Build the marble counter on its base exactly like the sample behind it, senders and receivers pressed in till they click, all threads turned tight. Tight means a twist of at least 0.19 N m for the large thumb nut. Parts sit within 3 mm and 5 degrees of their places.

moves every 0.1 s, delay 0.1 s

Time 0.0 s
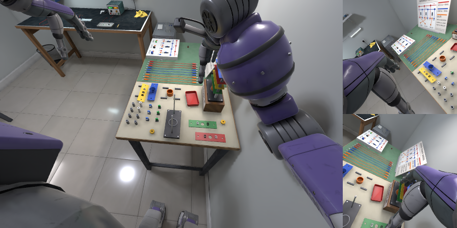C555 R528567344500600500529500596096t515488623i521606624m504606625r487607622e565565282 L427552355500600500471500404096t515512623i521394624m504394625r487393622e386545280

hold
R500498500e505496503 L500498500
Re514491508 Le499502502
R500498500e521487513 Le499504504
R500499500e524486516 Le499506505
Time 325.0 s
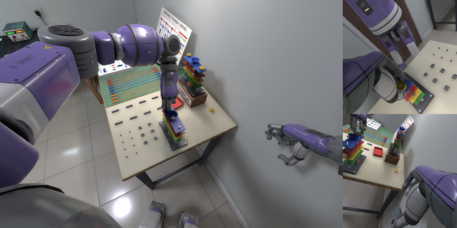C555 R580599286483598498485500599030t516516607i516578608m506544574r490540566e621526199 L496608340499600501477499597020t514471624i525437626m507436625r489458556e441539320

L501500500500442498500t501503500i499498500m500499500
L500500501500440499500t500503500i500496500m500497500
L500499500500440499500t500502500m500498499e449493480
L500499500500446498500i500497500
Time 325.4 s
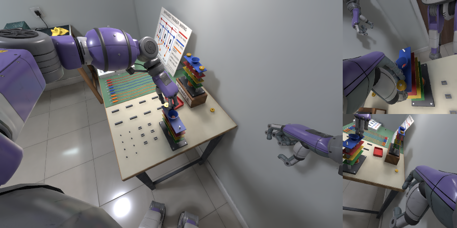C555 R580599286483598498485500599030t516516607i516578608m506544574r490540566e622526199 L496608340498600501413498550026t515474624i524433626m507433625r489458556e421538314

L500499500500452498500e469485485
L500500500500458499500i500498499r500501505
L501500499500462499500i500499500m500500501e487479494
L501500498500466499500r501501506e491488495
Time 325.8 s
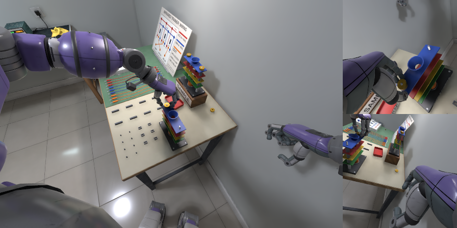C555 R580599286483598498485500599030t516516607i516578608m506544574r490540566e621526199 L496608340499600500400499496027t515474624i524431625m507432624r489459559e412533311

L501499498500468499500r501501504e490505492
L501499499500466499500e488524489
L500501500500461500500m500499500r500500502e491536488
L500501501501457500500e499537492
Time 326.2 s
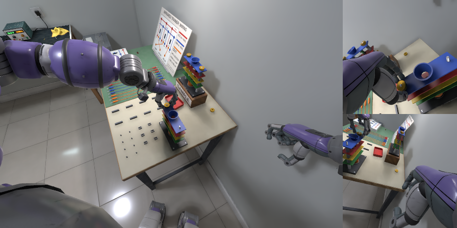C555 R580599286483598498485500599030t516516607i516578608m506544574r490540566e622526199 L496608339499600499417499444028t515474624i524431626m507432625r490460564e407538307

L500499502502450500500r500500501
L500500501501444500500r500500501
L501499501501442500500e536523516
L501500500501441500500e545519519
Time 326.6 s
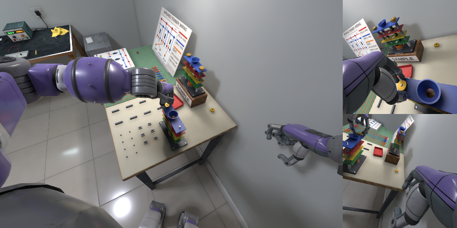C555 R580599286483598498485500599030t516516607i516578608m506544574r490540566e622526199 L496608340500600500477500403028t515474624i524431626m507431625r490460565e415549309

L500500500501458501500
hold
L499500500500496501500
hold
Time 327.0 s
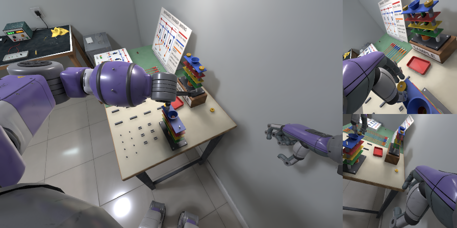C555 R580600286483598498485500599030t516516607i516578608m506544574r490540566e621526199 L496608340500600501514501401028t515474624i524431626m507431625r490460566e424553312

L500500500
Li500503500m500502500
L501501500t500496501i500506500m500505500
L501502500499499501500i500506500
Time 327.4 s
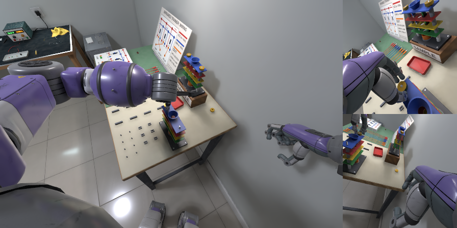C555 R580600286483598498485500599030t516516607i516578608m506544574r490540566e621526199 L496608340500600501515501401027t515474624i524433626m507432625r490460566e424553312

Lt500496500i500506500m500505500
L501501500499500500500t500500499i500506500m500505500
Li500502499m500505500
L500501500500501500500t501495499i499504499m500501499
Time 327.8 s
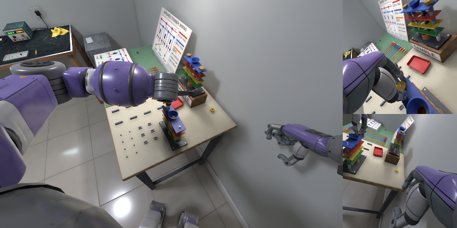C555 R580599286483598498485500599030t516516607i516578608m506544574r490540566e622526199 L496608340500600500515500401019t514473624i524439626m507439626r490460566e425553312

Lt502480495i498509497m499506497r500500498
Lt504469489i497514495m499511494r500500497
Lt505465486i497518493m499515493
L500500500t505467486r500500497
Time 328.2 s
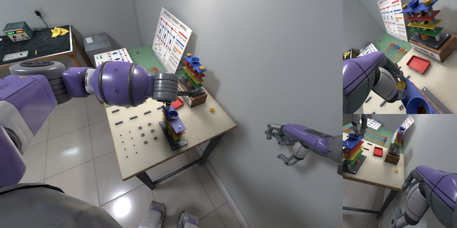C555 R580599286483598498485500599030t516516607i516578608m506544574r490540566e621526200 L496608340499600500514500401015t514470624i524440626m506439625r490460563e425553312

Lr500500497
L500500500500506500500
L499500500500514499500m499515493r500500497e486491498
L499500501500524499500
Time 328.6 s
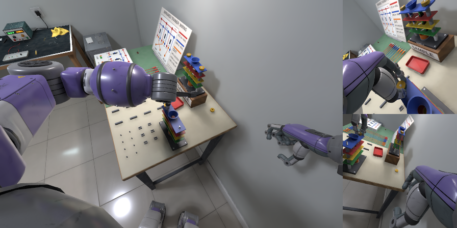C555 R580599286483598498485500599030t516516607i516578608m506544574r490540566e621526199 L496608340500600500506500400014t515469624i526441625m506439625r490460560e422551312

L499500501500533499500
L500499501500539500500i495517493r500499498
L500500501500540500500
L500500501500540500500e478482490
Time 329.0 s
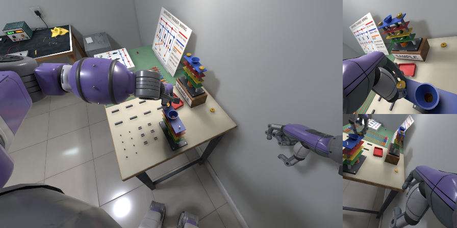C555 R580599286483598498485500599030t516516607i516578608m506544574r490540566e622526199 L496608340500600500457500410014t516469624i525440626m505440625r490459557e411546308

L499500500500540499500m500514493r500499499
L499500500500535499500
L499500500500531500500
L500500500500528500500
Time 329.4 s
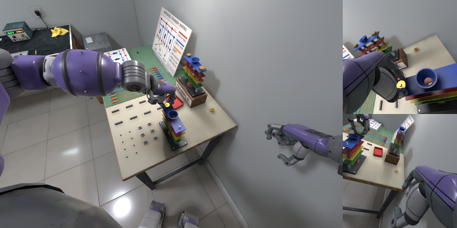C555 R580599286483598498485500599030t516516607i516578608m506544574r490540566e621526199 L496608340500600500418500443014t516469624i524440626m506440625r490458556e407540306

L500500500500527500500t501468486r499499500
L499500500500527500500
L499500501500527500500
L500500501500527500500
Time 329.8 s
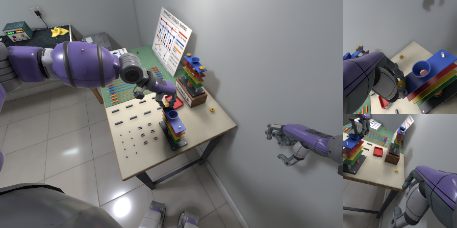C555 R580599286483598498485500599030t516516607i516578608m506544574r490540566e621526199 L496608340500600500403500477014t516469624i524440626m506440625r489457556e408537307

L500500501500527500500
L500500501500527500500
L500500501500528500500e514505508
L500500500500527500500
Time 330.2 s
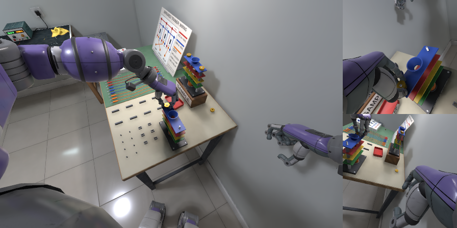C555 R580599286483598498485500599030t516516607i516578608m506544574r490540566e621526199 L496608340500600500401501515014t516469624i524440626m506440625r489457556e412539310

L500499500500528500500
L500500501500527500500
L500500501500528500500
L500499500501527501500t501468486
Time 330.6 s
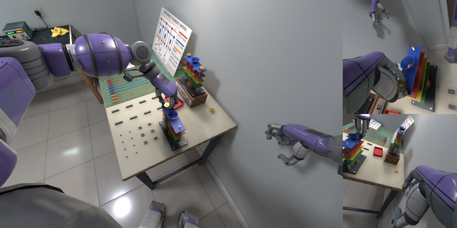C555 R580599286483598498485500599030t516516607i516578608m506544574r490540566e622526199 L496608340501600499414501552014t515469624i524440626m506440625r489457556e420542314

L500500500501527501500e524499511
L500500501500527501500
L500500501500528500500
L500499500501527500500
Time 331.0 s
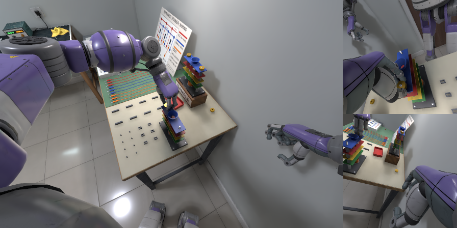C555 R580599286483598498485500599030t516516607i516578608m506544574r490540566e621526199 L496608340500600499437501578014t515469624i524440626m506440625r489457556e428542317

L500499500501527500500
L500500501501527501500
L500500501500527501500e526496507
L500500500500527501500t501469487
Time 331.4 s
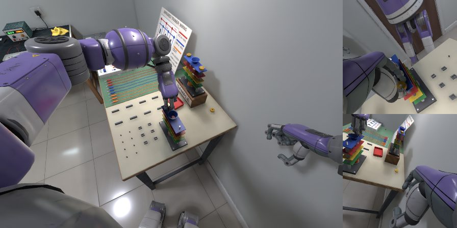C555 R580599286483598498485500599030t516516607i516578608m506544574r490540566e621526199 L496608340501600499475501597014t515469624i524440626m506439625r489457556e440542320

L500500500501527501500
L500499500501527500500
L500499500501527500500
L500499500500518501500
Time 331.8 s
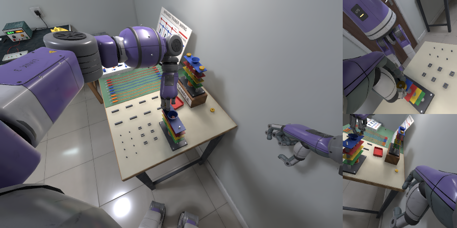C555 R580599286483598498485500599030t516516607i516578608m506544574r490540566e621526199 L496608339501600499509501600014t514469624i524440626m506439625r489457556e447541320

hold
hold
hold
hold
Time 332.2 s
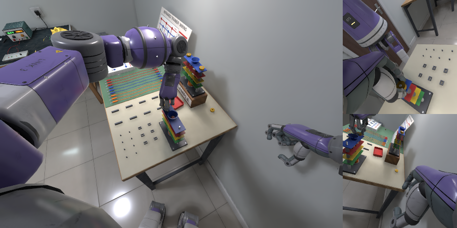C555 R580599286483598498485500599030t516516607i516578608m506544574r490540566e621526199 L496608339500600499520501598014t513469624i524440626m506439625r489457556e450541321

hold
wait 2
L501498500501491499500t501480493i498511496m500509496
L501498500501479499500t500497499i500502499m500502499e485498499
L501498500500465499500t500501500i500499500m500499500
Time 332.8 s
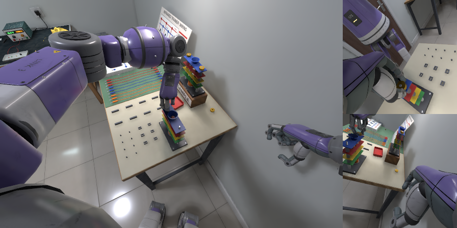C555 R580599286483598498485500599030t516516607i516578608m506544574r490540566e621526199 L496608339500600500512500599015t513469624i525440626m506438625r489457556e449542321

L501499500500454500500t501501500i499498500m500499500
L500500500500448500500t500502500i499499500m500499500e454501490
L500499500500444499500t500502500i499499500m500498500
L499500500500441499500t501505500i499494500m500494500r500501503
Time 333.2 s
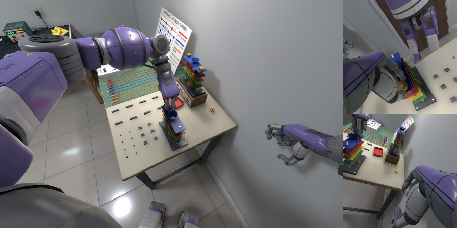C555 R580599286483598498485500599030t516516607i516578608m506544574r490540566e621526199 L496608340500600501448499585020t513472624i525437626m506436626r489457556e435542319

L499501500500442499500t502505500i499493499m500495500r500501505e450494480
L499500500500446499500t502502500i499495499m500497500r500501505
L499500499500451499500i500499500r501501505
L500500499500456499500i500501500r501501504
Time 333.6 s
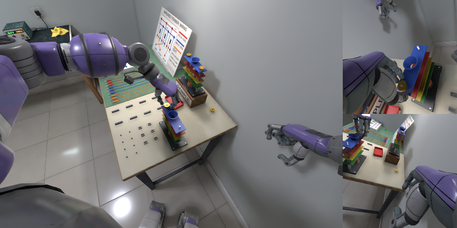C555 R580599286483598498485500599030t516516607i516578608m506544574r490540566e622526199 L496608340499600501401499515030t515476624i524430625m506431626r490458562e413539310

L500501499500460499500r500501504
L500500499500464499500
L500500499499464499500e490511491
L501500499500460499500e493529488
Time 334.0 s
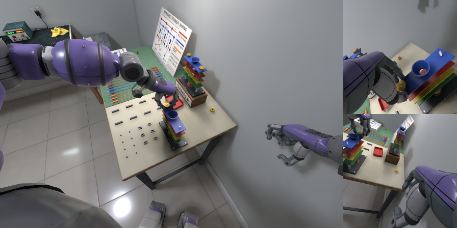C555 R580599286483598498485500599030t516516607i516578608m506544574r490540566e621526199 L496608339500600500408500462029t515475624i524431625m506431626r490459566e407538307

L499501500500456500500e499535490
L500499502501451500500
L500500502500445500500
L501499501501442500500
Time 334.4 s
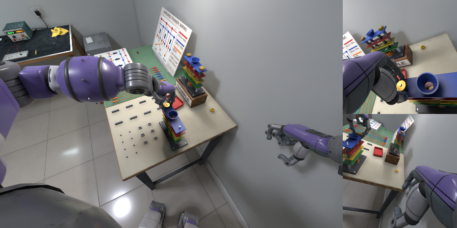C555 R580599286483598498485500599030t516516607i516578608m506544574r490540566e622526199 L496608340501600499452500412029t515475624i524431625m506431626r490459566e410550305

L501500500500441500500e544525516
L500500500500452501500
L499500500500476502500
L499501499500492502500
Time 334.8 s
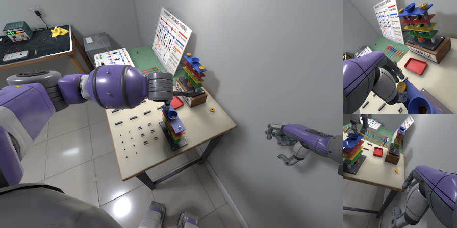C555 R580599286483598498485500599030t516516607i516578608m506544574r490540566e621526199 L496607340502600500512500401029t515475624i524431625m506431626r490459566e421557309

hold
hold
L500502500t500496500i500505500m500505500
L500502500500500501500
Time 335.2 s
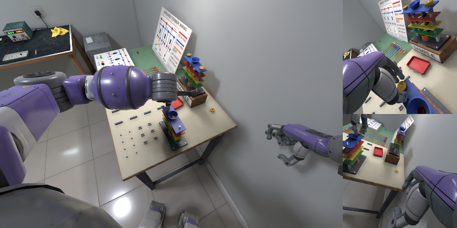C555 R580599286483598498485500599030t516516607i516578608m506544574r490540566e621526199 L496608340500600500514500401027t515475624i524433625m506432626r490459566e424558309

L500502500t500496500i500505500m500505500
Lt500496500i500505500m501506500
Lt500501500i500505500
Lt501500500i500501500m500501500
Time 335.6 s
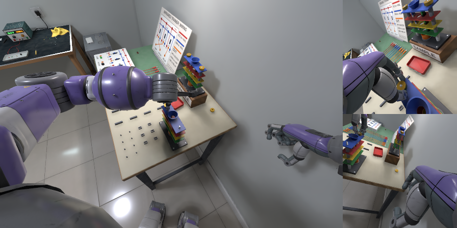C555 R580599286483598498485500599030t516516607i516578608m506544574r490540566e621526199 L496608340500600501514501401019t515472625i524438626m507438626r490459566e424558310

Lt501487497i499506498m499506497r500500499
Lt503474491i498511496m499511494r500500497
Lt504466486i497516494m499515492
Lr500500497
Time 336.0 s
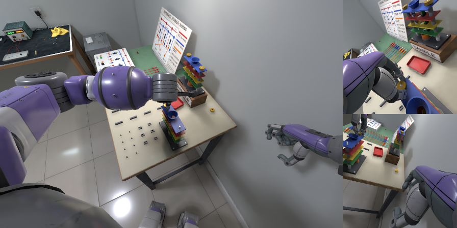C555 R580599286483598498485500599030t516516607i516578608m506544574r490540566e621526199 L496608340500600500514500401016t515470624i524439625m506440625r490459564e424558310

Li497517493m499516492r500500497
Lm500515493
Lr500499497
L500500501499504500500
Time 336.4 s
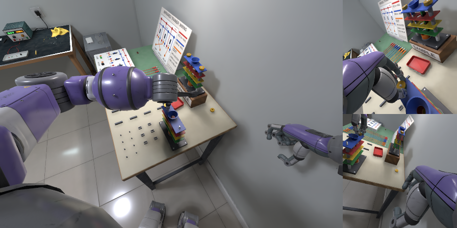C555 R580599286483598498485500599030t516516607i516578608m506544574r490540566e621526199 L496608340500600500514500401014t515469624i524440625m505440625r490459561e424559309

L500499501499512500500t503468486r500499497
L500499501499522500500
L500499501500531500500
L500499501500537499500r500499498e471482491
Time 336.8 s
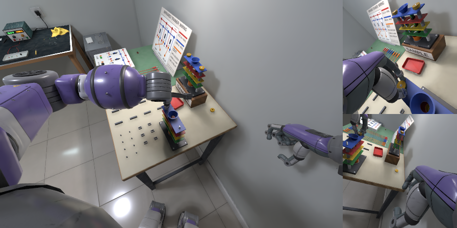C555 R580599286483598498485500599030t516516607i516578608m506544574r490540566e621526199 L496608340499600499493499400014t516469624i524440625m506441625r490458557e420557308

L500499501500539499500
L500499501500539499500
L500500500500539499500
L500500500500536499500
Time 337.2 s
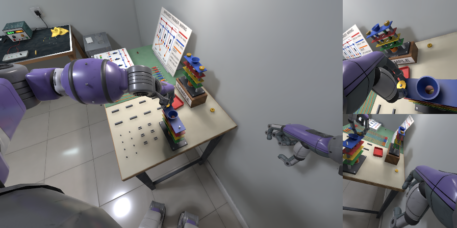C555 R580599286483598498485500599030t516516607i516578608m506544574r490540566e621526199 L496608340499600499442499419014t516469624i524440625m506441625r489457556e409550305

L500500500500533500500
L500500500500529500500e498486503
L500499500499527500500
L499499501499526500500
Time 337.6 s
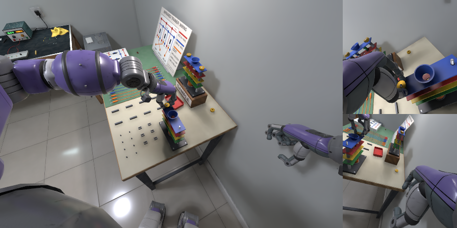C555 R580599286483598498485500599030t516516607i516578608m506544574r490540566e621526199 L496608340499600499410499457014t516469624i524439625m506440625r489457556e406543305

L500500501500527500500
L500500500500528499500
L500499500500527500500
L500499500500527500500t500469486
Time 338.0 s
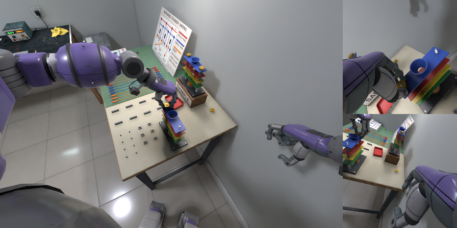C555 R580599286483598498485500599030t516516607i516578608m506544574r490540566e621526199 L496608340500600499400500494014t517469624i525439625m506441625r489457556e409543307

L500499500500527500500
L500499500500527499500
L500499500500528500500
L500499500500527500500
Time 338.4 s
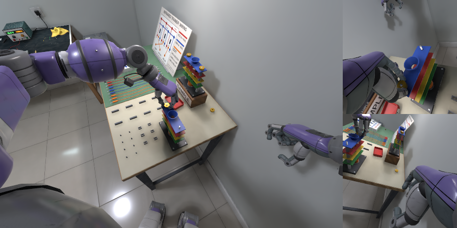C555 R580599286483598498485500599030t516516607i516578608m506544574r490540566e621526199 L496608340500600499404501527014t517469624i525439625m506441625r489457556e413545309

L500499500500527500500e521500511
L500499500500527500500
L500499500500527500500
L499499500500527500500t498469487i496518493
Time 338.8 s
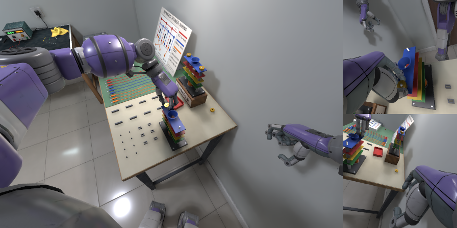C555 R580599286483598498485500599030t516516607i516578608m506544574r490540566e621526199 L496608340500600499424501566014t518468624i524439625m506441625r489457556e424546314

L499499500501527501500
L499499500501523501500
L499499500500517501500
L499499500500512500500t496470486
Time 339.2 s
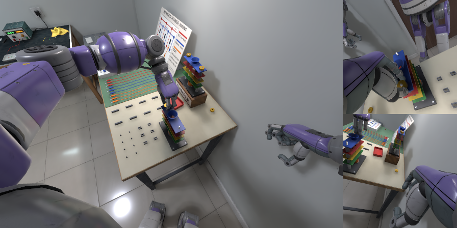C555 R580599286483598498485500599030t516516607i516578608m506544574r490540566e621526199 L496608340500600500447500585014t518468624i523438626m505441625r489457556e431547317

L499499500500510500500e509496503
L499499500500509500500
L499499500500509501500t494470487
L499499499500509501500
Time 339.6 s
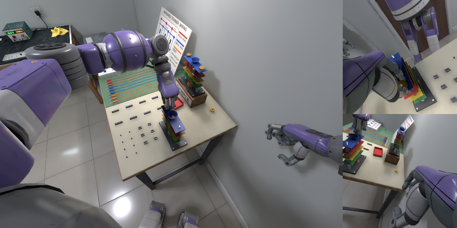C555 R580599286483598498485500599030t516516607i516578608m506544574r490540566e621526199 L496608340500600499460501592014t519468624i523438626m505441625r489457556e437546318

L499499500500509500500
L500500500500498500500
hold
Lt493470486
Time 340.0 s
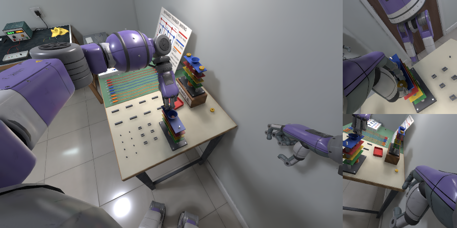C555 R580599286483598498485500599030t516516607i516578608m506544574r490540566e621526199 L496608340500600499461501592014t517468624i523438626m505440625r489457556e437546318

hold
hold
L500499500501515500500
L500499500501527499500
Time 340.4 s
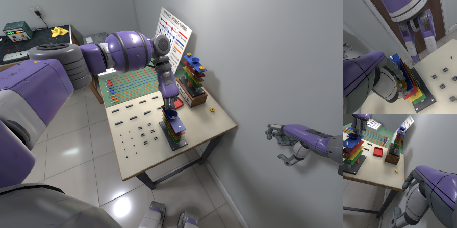C555 R580599286483598498485500599030t516516607i516578608m506544574r490540566e622526199 L496608340500600499468501595014t514468624i524438625m505440625r489457556e439546319

L500499500501522500500
hold
hold
L499499500500501500500
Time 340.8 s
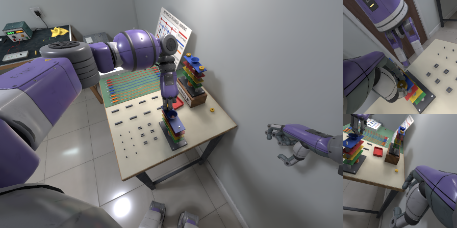C555 R580599286483598498485500599030t516516607i516578608m506544574r490540566e621526199 L496608340500600500486500599014t516468624i523438626m505440625r489457556e443546319

L500500500500500500500
hold
Lt495470487
hold
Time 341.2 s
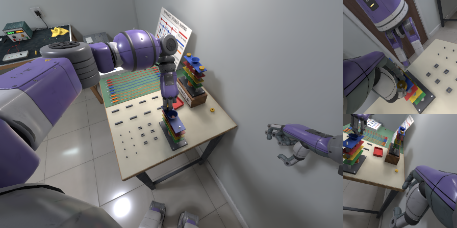C555 R580599286483598498485500599030t516516607i516578608m506544574r490540566e622526199 L496608340500600500486500599014t513468624i524438626m505440625r489457556e443546319

hold
L500500500500500500500
Lt500471487
hold
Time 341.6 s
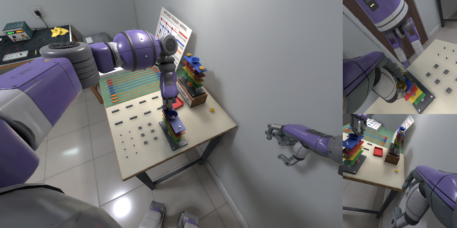C555 R580599286483598498485500599030t516516607i516578608m506544574r490540566e622526199 L496608340500600500485500599014t511468624i524439625m505439625r489457556e443546319

hold
Lt501477491i498513495m500512495
L501499500500501500500t500492498i499505499m500504499
Lt500501500i500499500m500499500
L500499500500502500500t499501500i499499500m500499500
Lt499501500i499498500m500498500
